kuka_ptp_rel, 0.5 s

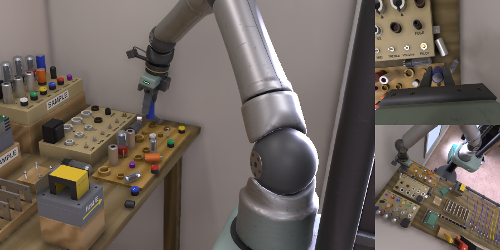R joints 52 46 10 82 2 44 -47, 509 -433 69, 21 0 -98, 0 -100 0, 25. Torso joints 484. Camera -54 745 660, 31 -84 -44, -93 -36 3

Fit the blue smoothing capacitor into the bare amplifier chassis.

PTP_REL {A1 -8.77, A2 5.62, A3 -1.35, A4 -22.76, A5 -1.21, A6 16.02, A7 8.18}
GRIP(1.0)
